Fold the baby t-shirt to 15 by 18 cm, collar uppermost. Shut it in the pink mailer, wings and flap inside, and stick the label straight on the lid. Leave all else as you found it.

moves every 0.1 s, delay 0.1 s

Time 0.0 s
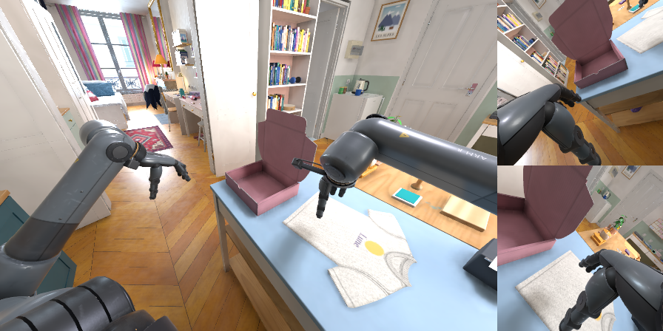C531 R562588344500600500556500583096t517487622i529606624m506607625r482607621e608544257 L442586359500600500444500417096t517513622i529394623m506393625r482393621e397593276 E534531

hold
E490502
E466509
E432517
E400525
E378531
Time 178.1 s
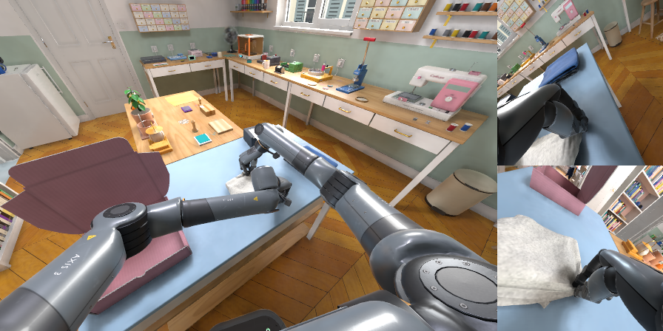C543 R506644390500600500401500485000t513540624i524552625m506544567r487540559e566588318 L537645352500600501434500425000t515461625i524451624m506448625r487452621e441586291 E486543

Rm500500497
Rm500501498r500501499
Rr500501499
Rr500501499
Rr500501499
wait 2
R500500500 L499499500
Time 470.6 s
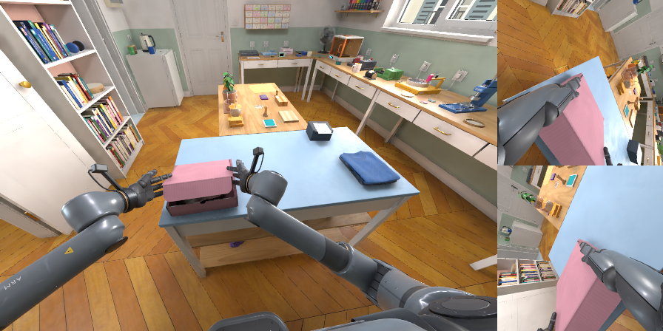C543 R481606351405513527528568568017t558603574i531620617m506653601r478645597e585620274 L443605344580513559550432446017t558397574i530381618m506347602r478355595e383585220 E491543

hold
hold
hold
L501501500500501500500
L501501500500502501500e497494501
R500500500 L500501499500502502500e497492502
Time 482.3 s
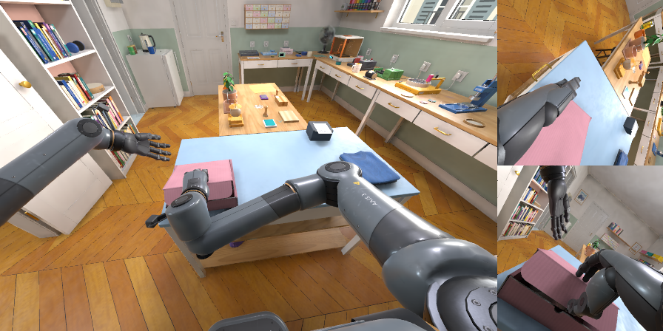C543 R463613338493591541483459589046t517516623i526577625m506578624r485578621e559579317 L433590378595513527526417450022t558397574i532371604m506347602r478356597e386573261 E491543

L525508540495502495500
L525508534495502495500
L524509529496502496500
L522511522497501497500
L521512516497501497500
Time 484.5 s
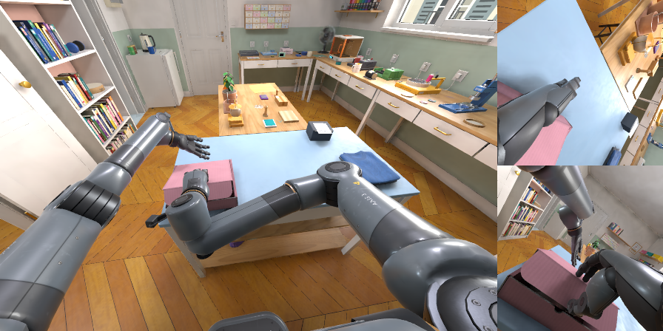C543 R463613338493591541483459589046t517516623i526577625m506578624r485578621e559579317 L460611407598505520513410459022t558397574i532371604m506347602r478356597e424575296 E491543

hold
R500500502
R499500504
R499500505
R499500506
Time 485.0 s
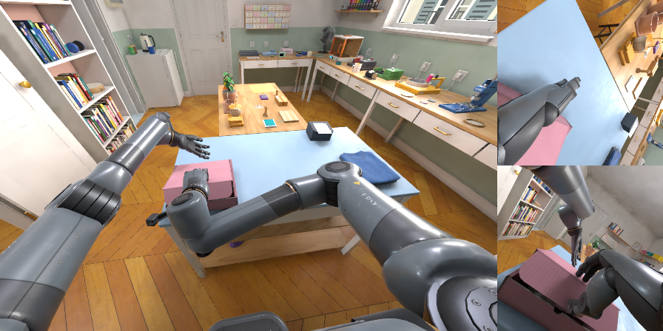C543 R463613339493591541483459590046t517516623i526577625m506577624r485578621e559579317 L460611407598505520513410459022t558397574i532371604m506347602r478356597e425575296 E491543

R499500507
R499500508
R499501509t500501500
R499501509501500500500e499496501
R498501508e499494502
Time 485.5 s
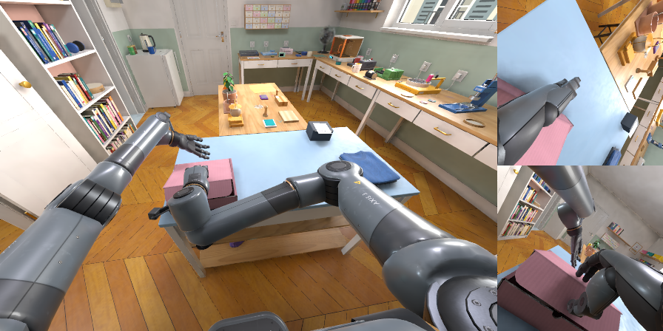C543 R462613344493591541483459590046t517515623i526577625m506577624r485578621e559579317 L460611407598505520513410459022t558397574i532371604m506347602r478356597e425575296 E491543

R498501508e499497501
R499501508t500501500
R499500507
R499500506t500502500
R499501504
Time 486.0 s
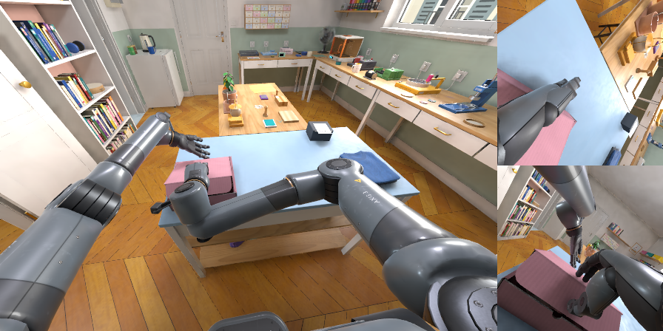C543 R461613348493591541483458589046t517515623i526577625m506577624r485578621e559577317 L460611407598505520513410459022t558397574i532371604m506347602r478356597e425575296 E491543

R499501502
hold
Rt500501501
hold
hold
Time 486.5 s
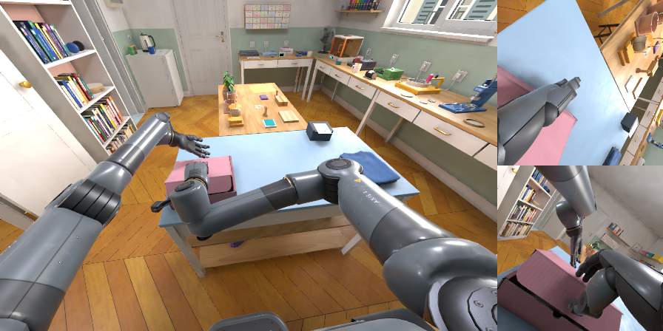C543 R461614348493591541483458589044t517517624i526577625m506577624r485578621e559577317 L460611407598505520513410459022t558397574i532371604m506347602r478356597e425575297 E491543

hold
hold
R500501501t500500499
hold
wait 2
R500500501
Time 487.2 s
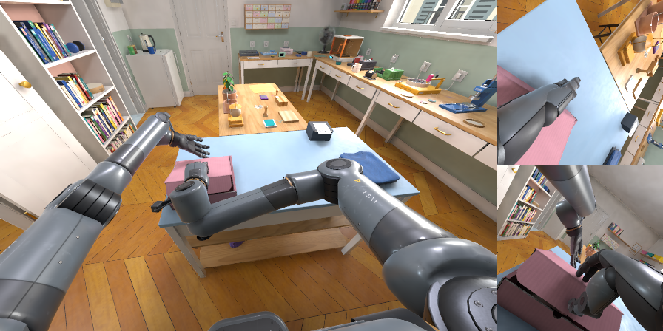C543 R461614349493591541483458589045t517516623i526577625m506577624r485578621e559577317 L460611407598505520513410459022t558397574i532371604m506347602r478356597e425575296 E491543

R500501502
R500502504
R500502504
R500502504
R499503505
R499503505501500500500
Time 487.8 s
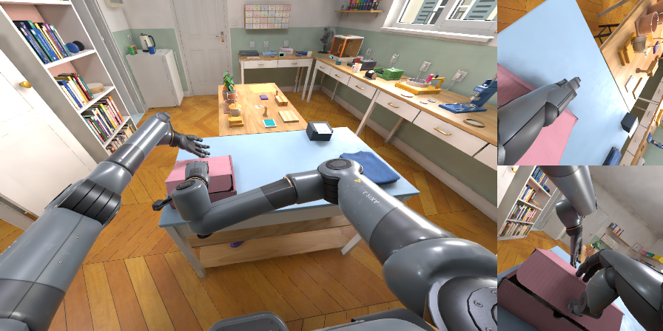C543 R461614350493591541483458589045t517516623i526577625m506577624r485578621e559577317 L460611407598505520513410459022t558397574i532371604m506347602r478356597e425575297 E491543

R500503505
R500503505
R500504505
R499503505
R499503505
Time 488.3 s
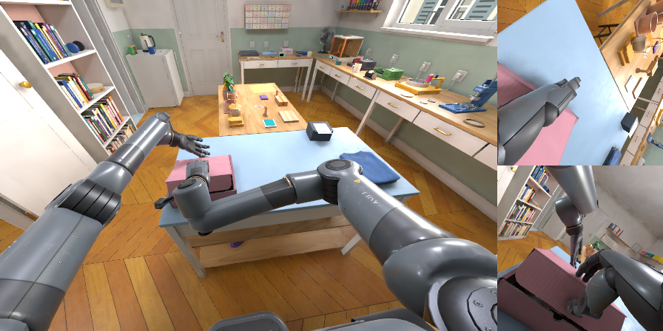C543 R461616353493590542483457589047t517514623i526577625m506577624r485578621e559578317 L460611407598505519513410459022t558397574i532371604m506347602r478356597e425575297 E491543

R500502504501500500500t501503500
R500502504t501504500
Rt500505500i500499500r500495500
Rt500508500i500496500m500498500r501494500
hold
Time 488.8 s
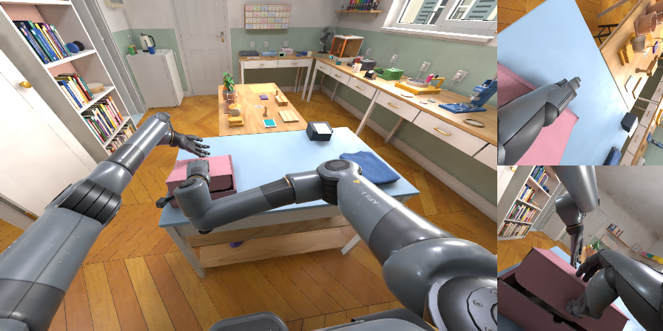C543 R461617354493590543483457589047t517514624i526577625m506577624r485577621e559578317 L460611407598505519513410459022t558397574i532371604m506347602r478356597e425575297 E491543

Rt500508499i500497500
hold
Rr500498499
R500501502t500505500i500499500m500499500
R500502503t500503500r500499500
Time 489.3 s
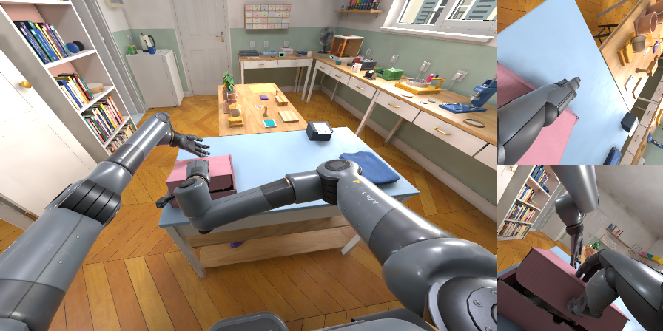C543 R461616354493590543483456588045t517515623i526576625m506577625r485573621e559578317 L460611407598505519513410459022t558397574i532371604m506347602r478356597e425575297 E491543

R500502504i500500499
R500503505t500503500i500501500m500501500r500501500 L500501500
R499503505t500503500
R499503505t500502500
R500502505
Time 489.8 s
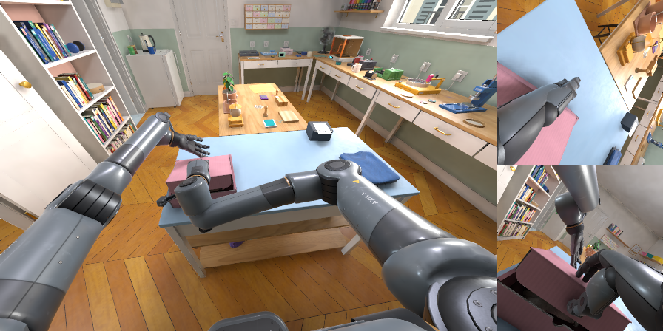C543 R460617356493590543483457589046t516514624i526576624m506577624r485573621e558578317 L460611407598505519513410458022t558397574i532371604m506347602r478356597e425575297 E491543

R500502505t501503500
Rt501505500i500499500m500499500
R500501502t500503500i500501500m500500501r500505500
Rt500504500m500501500
Rt500505500m500501500
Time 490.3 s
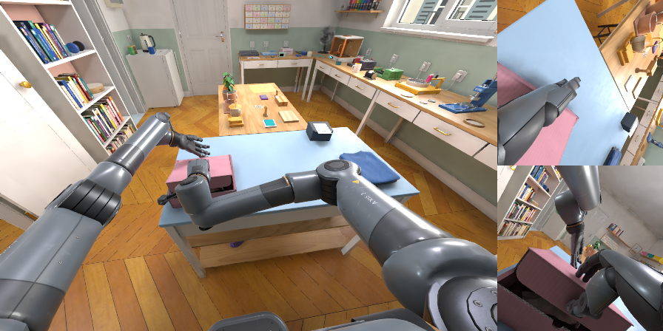C543 R460618357493590542483457589047t517513624i526576625m506577625r485574621e558578317 L460611407598505519513410458022t558397574i532371604m506347602r478356597e425575297 E491543

hold
R500502501501500501500t500506500
R500503501502500501500
R500504500t501507499e500500500
R500505500502500500500e499500500
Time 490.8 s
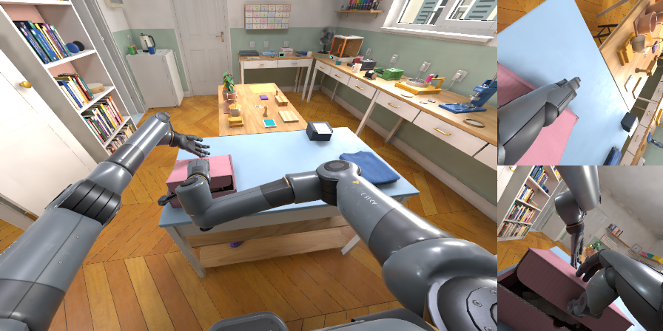C543 R460618357492590543483456588047t516514624i526577625m506578625r485578621e558579317 L460611407598505519513410458022t558397574i532371604m506347602r478356597e425575297 E491543

R500505500503500501500e499501500
R500505500503500501500t501506500m500499500
R500506500503500501500
R500506500503500501500
R500506500503500500500
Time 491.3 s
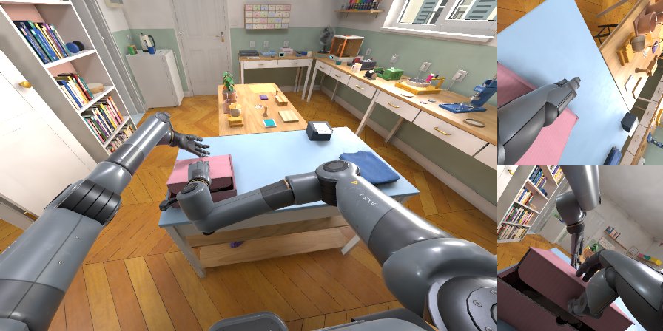C543 R460620356491588547484452586046t516516623i526578625m506578625r485578621e558579317 L460610407598505519513410458022t558397574i532371604m506347602r478356597e424575297 E491543

R500506500503500500500
R500506500503501501500
R500505501503501501500
R500505501
R500504501502500500500
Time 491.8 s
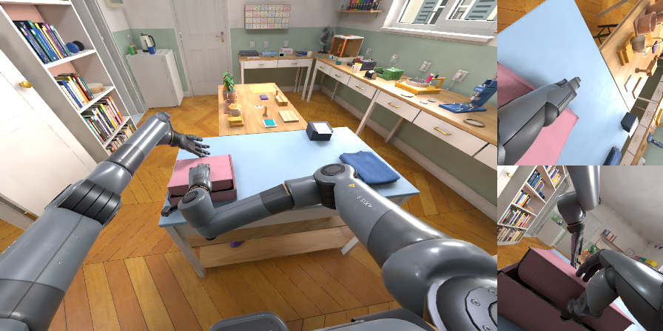C543 R460622356491585552485448584045t516516624i526578625m506578625r485578621e558581316 L460610407598505519513410458022t558397574i532371604m506347602r478356597e424575297 E491543

Rm500498500
hold
Rm500498499
Rt502505500
hold
R500502501
R500503501m500499500
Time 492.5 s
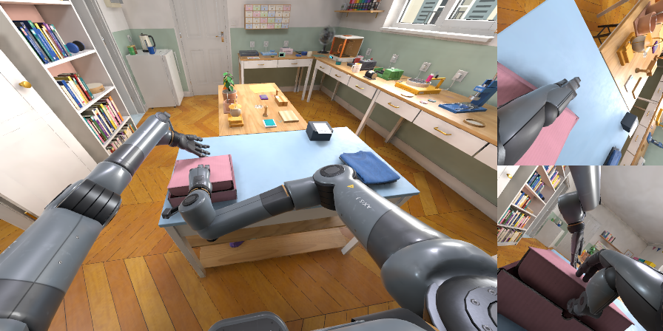C543 R460623356491584553484446583045t517516624i526578625m506577624r485578621e558581316 L460610407598505519513410458022t558397574i532371604m506347602r478356597e424575297 E491543

R500504500
R500504500
hold
R499503500500499500500t501506499
R499503500498499500500
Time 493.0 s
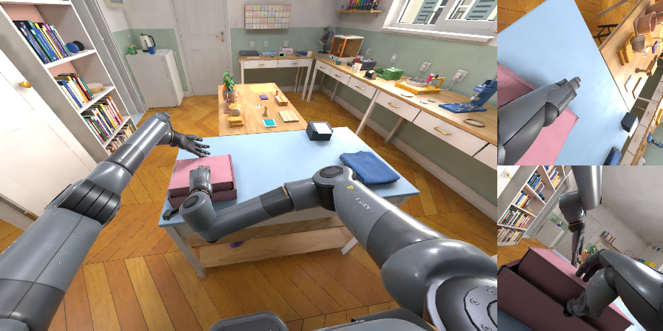C543 R460624355491584553484446583046t517516624i526578625m506578624r485578621e558582316 L460610407598505519513410458022t558397574i532371604m506347602r478356597e424575297 E491543

R500502500495500500500i500499500
R500501500493500499500
R500502501492500498500
R500501501491500498500t501507499m500497500e500495502
R500501501491500499500t500508499m500496501
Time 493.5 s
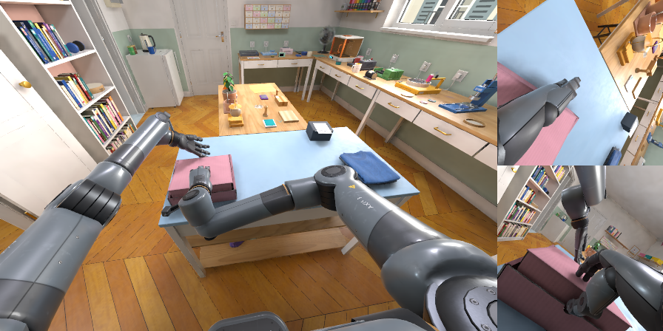C543 R460625355492589546483453587047t517515624i526578625m506579624r485578621e558582316 L460610407598505519513410458022t558397574i532371604m506347602r478356597e425575297 E491543

R500501501491500499500
R500502501491500498500
R500502501491500498500
R500502500490500498500
R500502501491500499500t500506500m500496499
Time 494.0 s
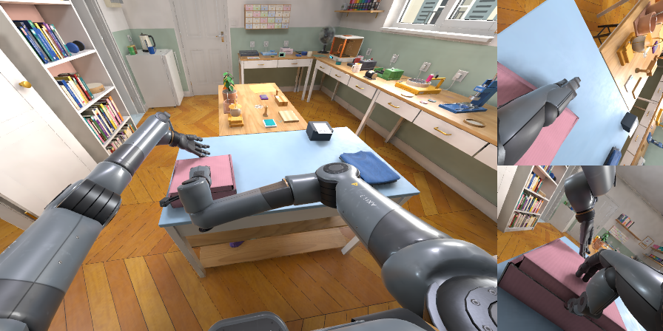C543 R461625354495595529482470594044t517517623i526577625m506578625r485578621e558580316 L460610407598505519513410458022t558397574i532371604m506347602r478356597e425575296 E491543

R500502501491500499500
R500502500491500498500t500505500
R499502500492500498500m500495499e497496501
R499502500493500499500t500504499
R500503500493500499500
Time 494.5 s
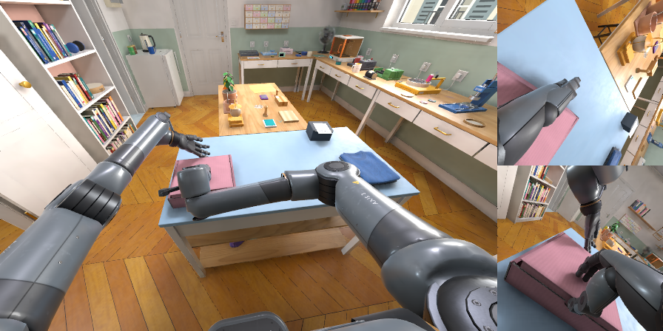C543 R460626354498599515481485597043t517518624i526577625m506578625r485578621e557579317 L460611407598505519513410459022t558397574i532371604m506347602r478356597e425575296 E491543

R500503500493500499500t500503499
Rt500502500
Rt500501500
R500500500t500500501 L500500500500500500500
Rt500499500m500498500
Rt500499500m500499500
Rt500498500
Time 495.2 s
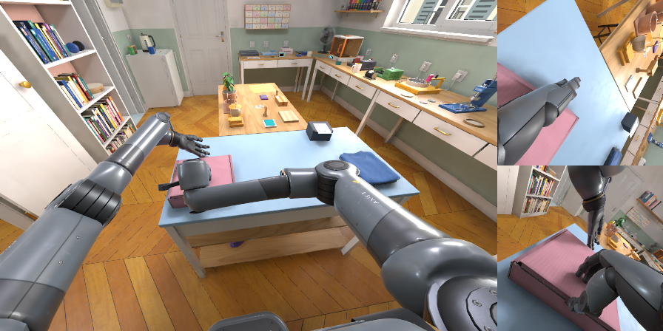C543 R460627354499600508481492598041t517519623i526577625m506574624r485578621e557578317 L460611407598505519513410458022t558397574i532371604m506347602r478356597e425575296 E491543

Rm500501500
Rt500498500m500502500
R500500500499500500500
R500500499498500500500m500502501
R500501499496500499500m500502501
R500502499495500499500m500502501
R500503499494500499500
